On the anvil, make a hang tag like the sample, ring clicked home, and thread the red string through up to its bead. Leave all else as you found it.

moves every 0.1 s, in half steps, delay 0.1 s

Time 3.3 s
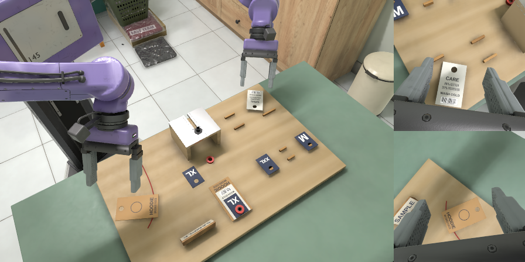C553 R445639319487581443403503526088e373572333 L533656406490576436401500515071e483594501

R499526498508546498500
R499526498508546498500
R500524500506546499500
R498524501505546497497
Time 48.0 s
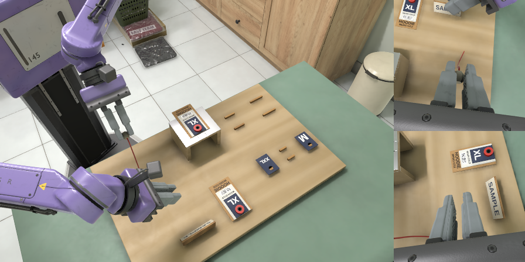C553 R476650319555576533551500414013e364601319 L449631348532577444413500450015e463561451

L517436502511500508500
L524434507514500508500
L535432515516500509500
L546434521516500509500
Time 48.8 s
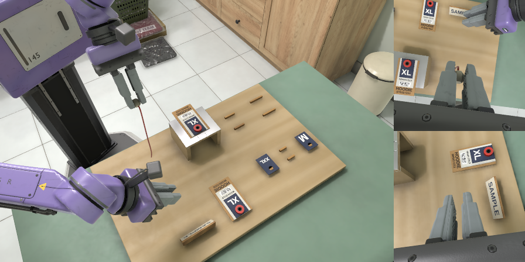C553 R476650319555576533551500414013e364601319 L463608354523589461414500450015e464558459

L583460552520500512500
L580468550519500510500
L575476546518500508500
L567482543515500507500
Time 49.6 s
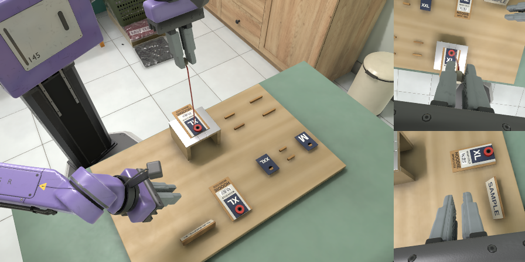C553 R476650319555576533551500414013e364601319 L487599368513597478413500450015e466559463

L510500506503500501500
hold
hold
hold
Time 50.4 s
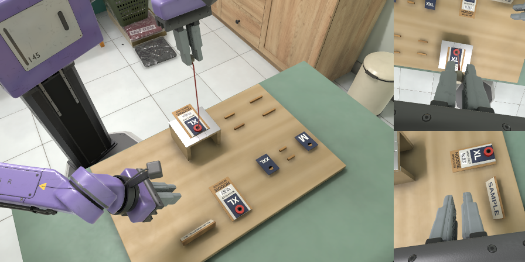C553 R476650319555576533551500414013e364601319 L489599370512597479413500450015e466559462

hold
hold
hold
hold
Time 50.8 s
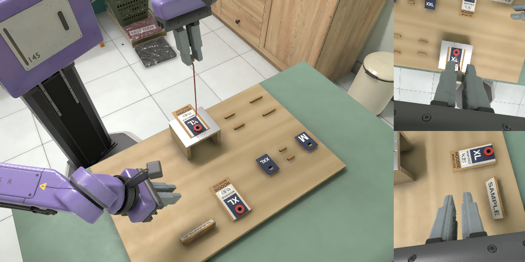C553 R476650319555576533551500414013e364601319 L489599370512597479413500450015e466559462

hold
hold
hold
L501500502
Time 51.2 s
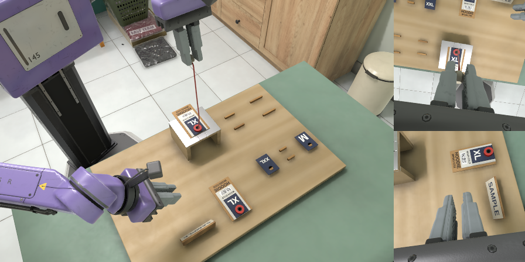C553 R476650319555576533551500414013e364601319 L489599370512597479413500450015e466559462

hold
L501502502
hold
L501502502
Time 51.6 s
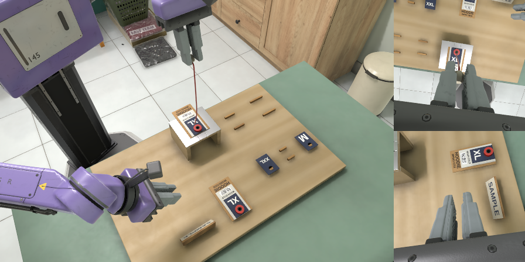C553 R476650319555576533551500414013e364601319 L489599370512597479413500450015e467559463

L501502502
L501502502
L501502502
L501502502
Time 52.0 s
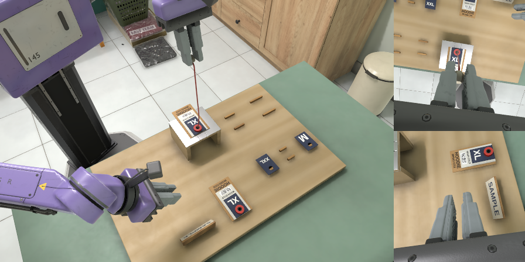C553 R476650319555576533551500414013e364601319 L489599370512597479413500450015e467559463

L501504502
hold
L501502502
L501502502
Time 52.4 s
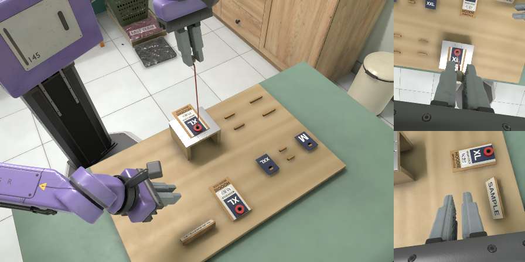C553 R476650319555576533551500414013e364601319 L490600370512597479413500450015e467559463

hold
hold
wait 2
L499502503
L499504503
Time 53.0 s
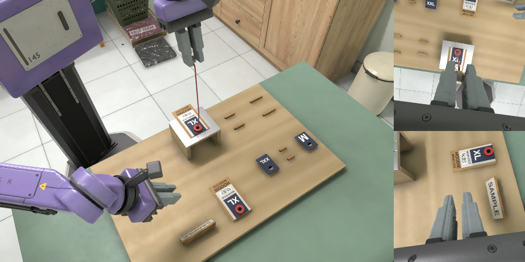C553 R476650319555576533551500414013e364601319 L490600370512597479413500450015e467559463

L499508503
L499510503
L498516501
L499522498
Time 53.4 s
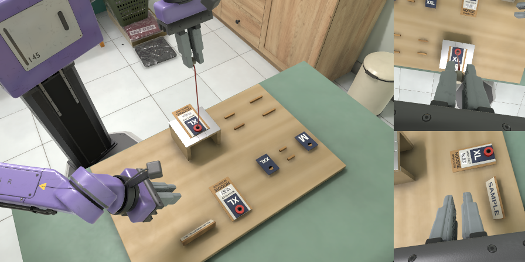C553 R476650319555576533551500414013e364601319 L490602371512597479413500450015e468560464

L498532496
L498540496501500502500
L498550496506500503500
L498558496510500506500
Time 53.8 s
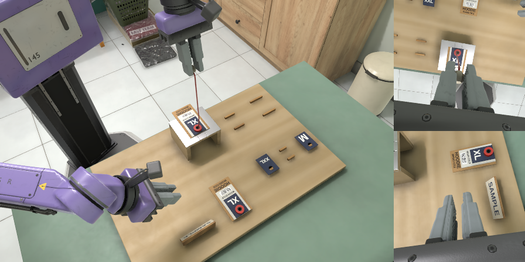C553 R476650319555576533551500414013e364601319 L489609370511597480414500450015e470562464

L500566496516500509500
L502572495523500513500
L502576495527500515500
L502576495527500515500
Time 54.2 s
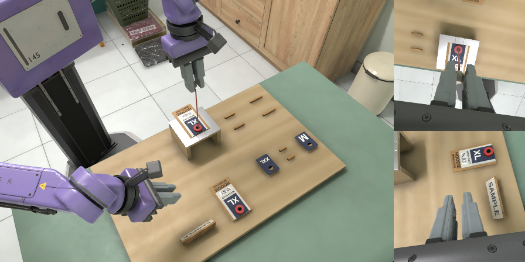C553 R476650319555576533551500414013e364601319 L489621369504600493413500450015e470567455

L500574496524500514500
L501572497524500514500
L500570500524500514500
L500568500524500514500
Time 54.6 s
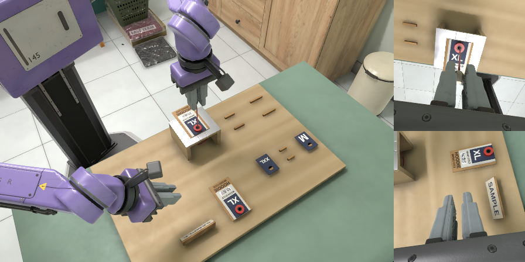C553 R476650319555576533551500414013e364601319 L490635369495600508413500450015e468575445

L500568500523500513500
L500566500522500511500
L500560500519500510500
L499552498514500508500
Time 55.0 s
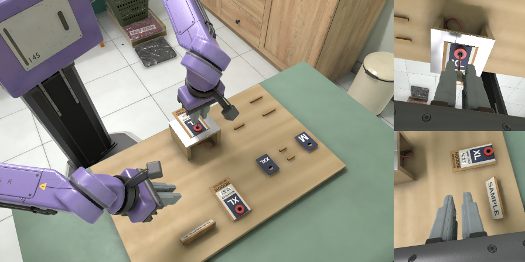C553 R476650319555576533551500414013e364601319 L490646369487597522414500450015e465585434

L499544498
L500536500503500501500
L502526499
L500516500
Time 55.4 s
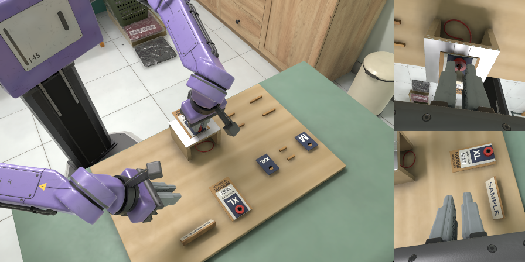C553 R476650319555576533551500414013e364601319 L490654368485596525414500450015e464591431

hold
L500502500
hold
hold
L500500500500500500517
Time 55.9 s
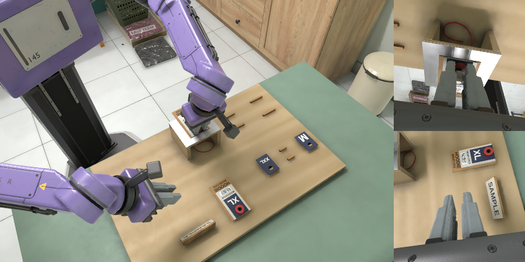C553 R476650319555576533551500414013e364601319 L490654368485596525414500450015e464591431

hold
hold
hold
L500492500499500498500
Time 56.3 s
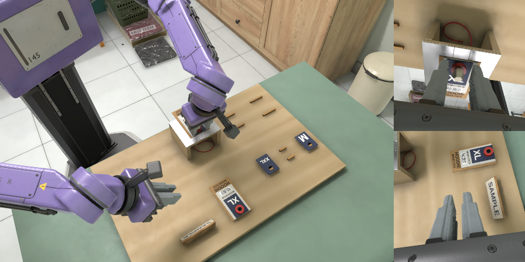C553 R476650319555576533551500414013e364601319 L490655368485596525414500450032e464591431

L502478499496500497500
L505454504489500492507
L510430515480500488500
L519418535471500484516
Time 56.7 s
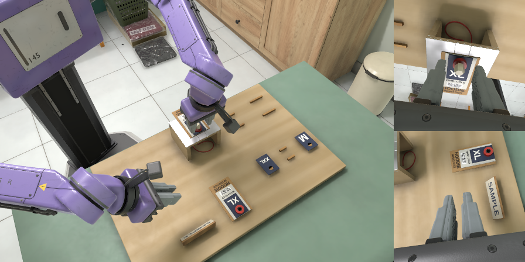C553 R476650319555576533551500414013e364601319 L491648369489597520414501450039e467584436

L526418556468500483500e547412632
L525432562471500484505
L518450549477500487500
L510472531486500492500
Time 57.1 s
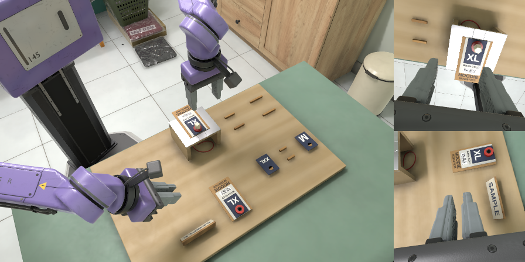C553 R476650319555576533551500414013e364601319 L495635379500600501414500450060e474571458

L505488513494500497500
L502496504
hold
hold
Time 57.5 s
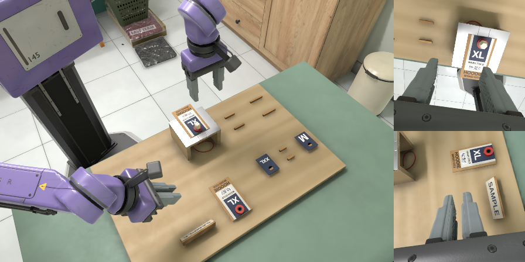C553 R476650319555576533551500414013e364601319 L496633380501600498414500450060e475570462

hold
R500500500500500500540
R500500500500500500540
R500500500500500500540
R500500500500500500524
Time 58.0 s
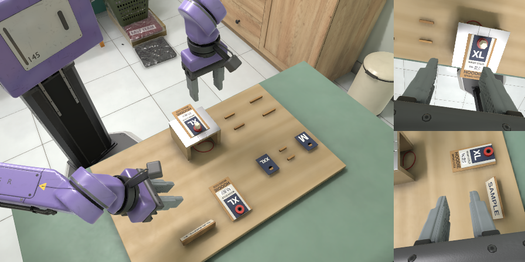C553 R476650319555576533551500414054e364601319 L496633380501600498414500450060e475570462

hold
hold
hold
hold
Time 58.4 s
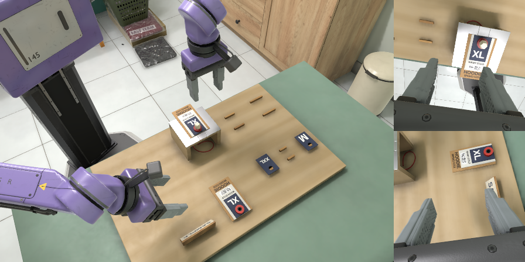C553 R476650319555576533551500414070e364601319 L496634380501600498414500450060e475570462

hold
hold
L500500500
hold
